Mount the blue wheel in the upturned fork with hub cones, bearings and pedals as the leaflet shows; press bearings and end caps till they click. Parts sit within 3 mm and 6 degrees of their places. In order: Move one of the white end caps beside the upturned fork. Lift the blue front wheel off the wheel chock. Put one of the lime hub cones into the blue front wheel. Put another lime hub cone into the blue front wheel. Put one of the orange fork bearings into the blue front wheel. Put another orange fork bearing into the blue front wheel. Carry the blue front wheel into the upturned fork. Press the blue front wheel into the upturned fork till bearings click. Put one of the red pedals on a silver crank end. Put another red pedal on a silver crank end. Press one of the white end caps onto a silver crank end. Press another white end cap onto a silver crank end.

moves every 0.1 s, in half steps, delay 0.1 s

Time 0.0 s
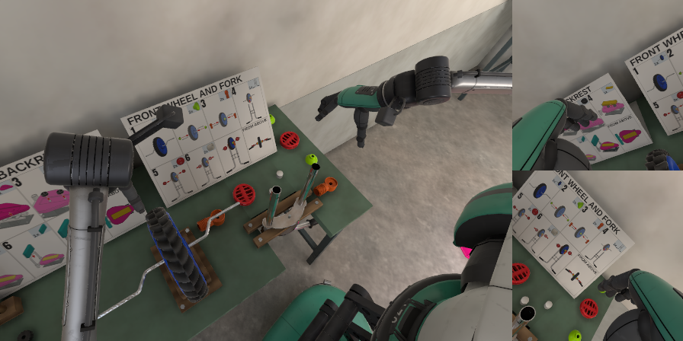C557 R554621356501600499428501570096t515488623i521606624m504606625r487607622l472604602e657576337 L443604308500600500571500430096t515512623i521394624m504394625r488393622l472396602e461600218

hold
R501498504
R503498516499502503500
R506498538497504505500
R510502560494504508500
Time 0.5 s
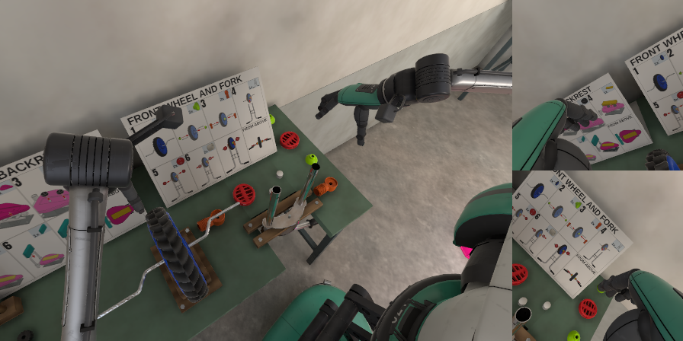C557 R554620359500600499429501570096t515488623i521606624m504606625r487607622l472604602e657577337 L443604308500600500571500430096t515512623i521394624m504394625r487393622l472396602e461600218

R510512575490502508500e499576517
R506526580490498508500e487592523 Le500498500
R494544578487494506500e473596526
R478556566488488502500e457594529
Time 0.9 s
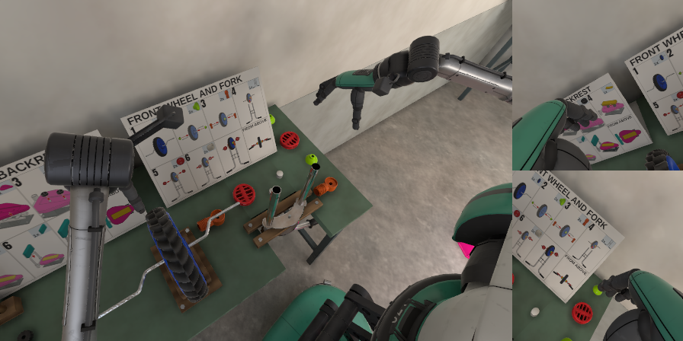C557 R554626376494599489428503570096t515488623i521606624m504606625r487607622l472604602e655597342 L443604308500600500571500430096t515512623i521394624m504394625r487393622l472396602e461600218

R460562549489482499500e439582533
R448566532491478497500e432568531
R444558517494476496500e433550527
R447544505498478494500e441534520
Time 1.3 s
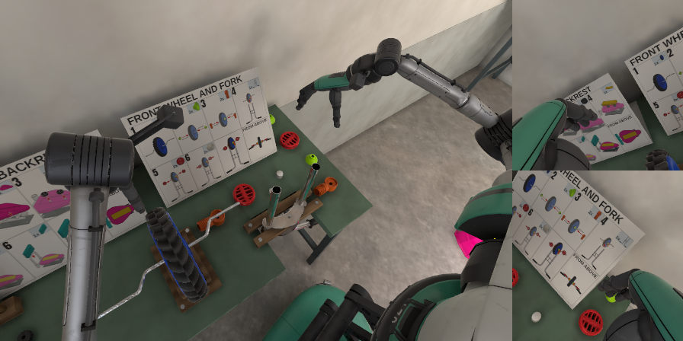C557 R545638383497598481420509559096t515488623i521606624m504606625r487607622l472604602e644610347 L443604308500600500571500430096t515512623i521394624m504394625r488393622l472396602e461600218

R460528501501484496500e456520513
R478516499501490497500e475512506
Re492504503
R499500498
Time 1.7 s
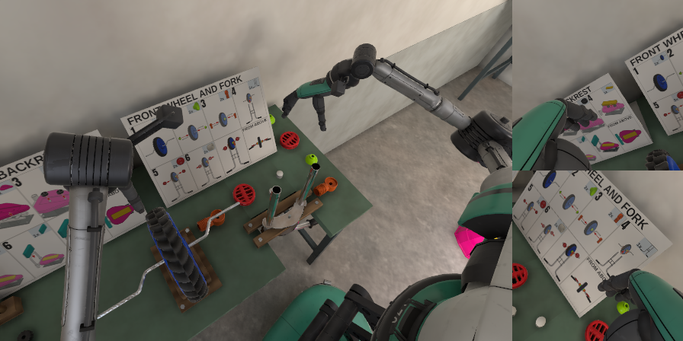C557 R538643383502598481414512550096t515488623i521606624m504606625r487607622l472604602e634615350 L443604308500600500571500430096t515512623i521394624m504394625r488393622l472396602e461600218

hold
hold
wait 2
R500490500e497500499 L502490499e504504507
R500474500e494494494 L503472497e512502517
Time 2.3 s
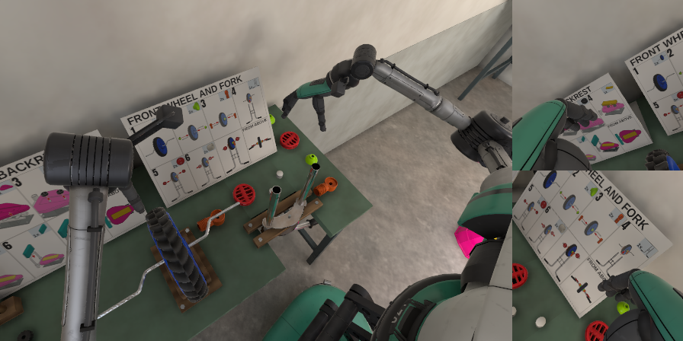C557 R538643383502598481414511550096t515488623i521606624m504606625r487607622l472604602e634615350 L443604308500600500571500430096t515512623i521394624m504394625r487393622l472396602e461600218

R502456499501500502500e489484491 L503454497501500502500e520492523
R501450497e488476489 L501450497e522482522
R501458497e486476490 L500458500500500500500e522482522
R500472500499500498500e486480490 L498472501e521486518
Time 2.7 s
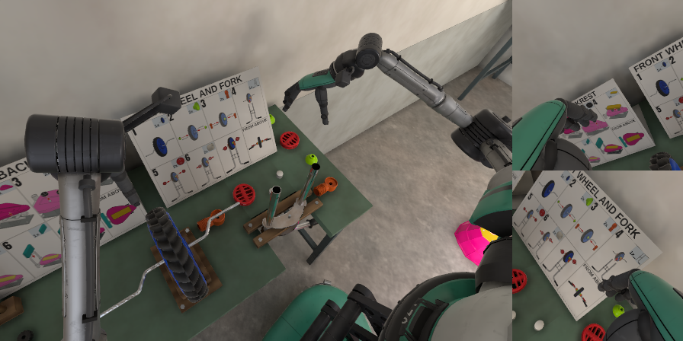C557 R538635383501598481414510550096t515488623i521606624m504606625r487607622l472604602e633612348 L444596308500600500571501430096t515512623i521394624m504394625r488393622l472396602e464598223

Re487496492 L497490503e518502517
Le511510513
hold
hold
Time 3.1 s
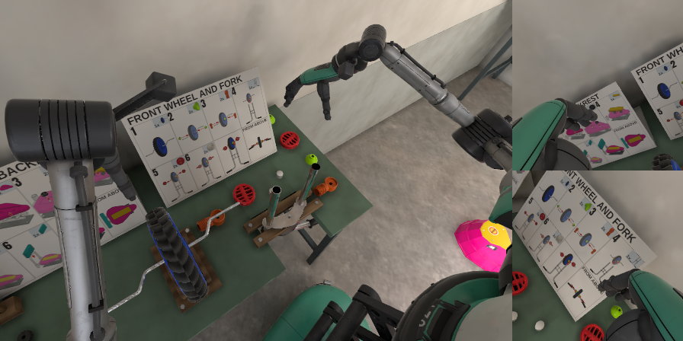C557 R538632382502598481414511550096t515488623i521606624m504606625r487607622l472604602e630610347 L444592308500600500571500430096t515512623i521394624m504394625r488393622l472396602e468598226

R500496500 L502496499500500500500
hold
B504498497
B512493490
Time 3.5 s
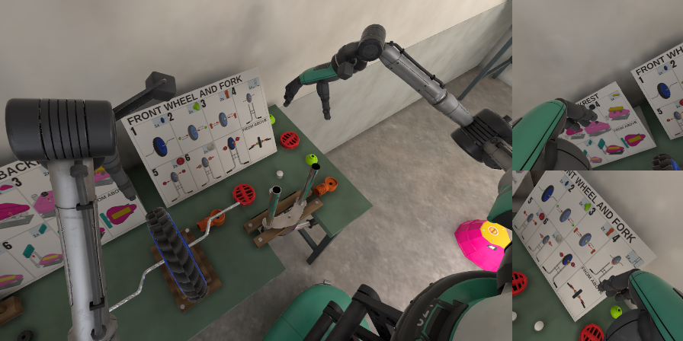C557 R538631383502598481414511550096t515488623i521606624m504606625r487607622l472604602e630610347 L444592308500600500571500430096t515512623i521394624m504394625r488393622l472396602e468598226

B521488482
L497504511 B526484477
B528483476
B526485478
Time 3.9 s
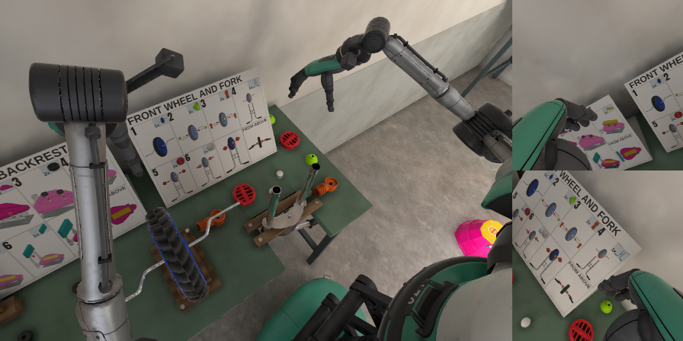C557 R544631395501598481417511555096t515488623i521606624m504606625r487607622l472604602e634610355 L445592326500600500567500426096t515512623i521394624m504394625r488393622l472396602e464598245

B519489483
B509495491
hold
hold
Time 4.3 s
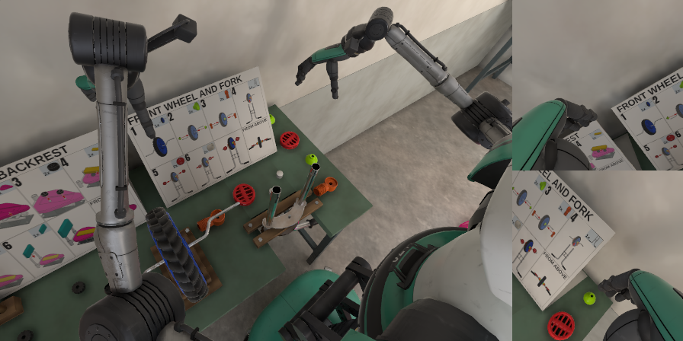C557 R548632405500598481419512558096t515488623i521606624m504606625r487607622l472604602e636610359 L446593340500600499564499423096t515512623i521394624m504394625r488393622l472396602e463598255

hold
hold
hold
hold
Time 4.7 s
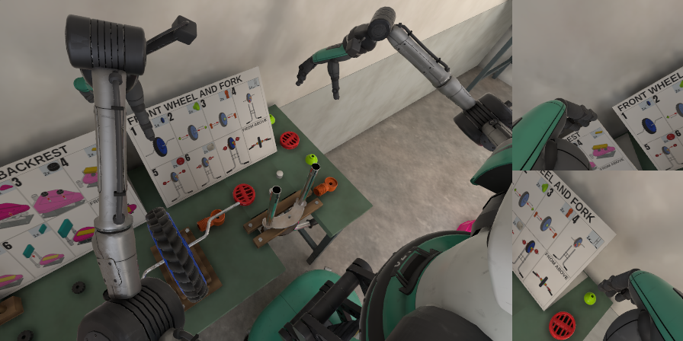C557 R548631403500598481419511558096t515488623i521606624m504606625r487607622l472604602e636610359 L447592338500600500564500423096t515512623i521394624m504394625r488393622l472396602e463598254

hold
hold
hold
Li501500500r500516501l500505502
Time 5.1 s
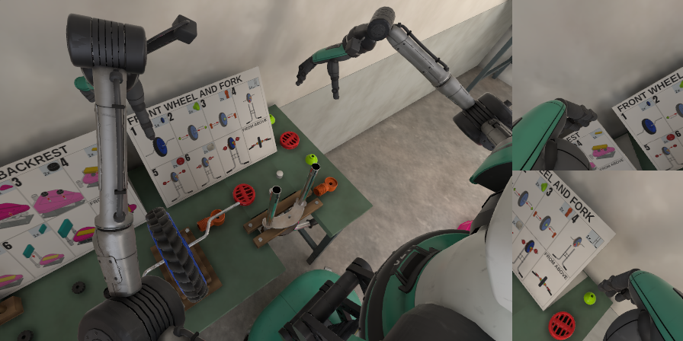C557 R548631403500598481419511558096t515488623i521606624m504606625r487607622l472604602e636610359 L447592338500600500564500423096t515512623i521394624m504394625r488393622l472396602e463598254

Li502500500m501500500r500543492l502529507
Lm502500500r502563465l506558492
Li502500500r503550448l507559464
Lr502524456l505535455
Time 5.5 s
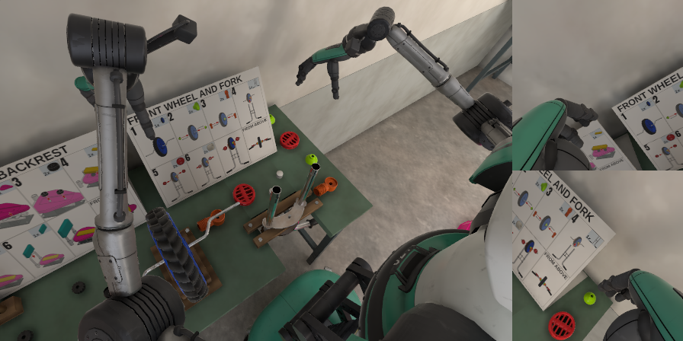C557 R548631404500598481419511558096t515488623i521606624m504606625r487607622l472604602e636610359 L447592339500600500564500423096t515512623i523395624m505394625r488437613l474426609e463598254

Ll501509465
R500500500 Lr500500495
L500500500t500499500i500504501m500502500r500499496l500500494
L509510503499508498500t500493501i500510501m500507500
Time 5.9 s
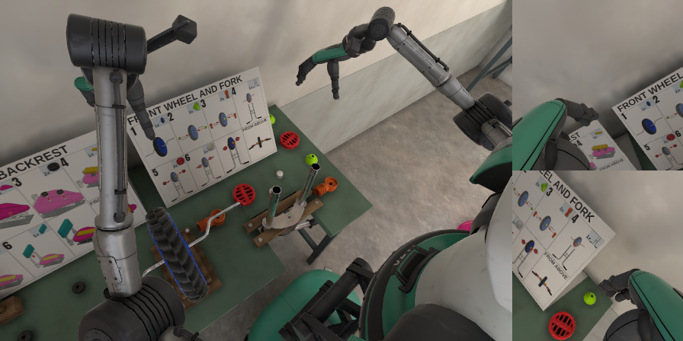C557 R548631404500598481419511558096t515488623i521606624m504606625r487607622l472604602e636610359 L447592338500600500564500423096t515512623i524395624m506394625r490461569l478461561e463598254

L522524508499516496500t500489501i500514501m500512500l501500499
L532538514499526496500t500485501i500512500m500512500
L540544518499534496500t500487500i500511500m500512500
L544548519498538494500t500488500i500511500m500512500
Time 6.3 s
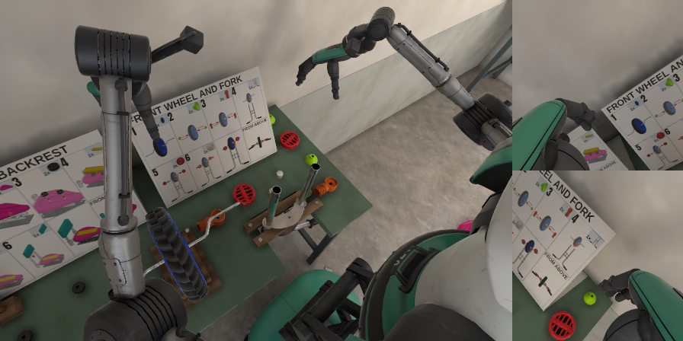C557 R548631403500598481419511558096t515488623i521606624m504606625r487607622l472604602e636610359 L450597340502600499556498417080t515501624i524409626m506405625r490460566l479461560e464601254

L544546519498538494500t500487500i500512500m500512500
L542544518499538496500t500486500i500511500m500512500
L541544516499538496500t500489500i500505500m500512500
L541542516497538497500t500497500i500505500m500505500
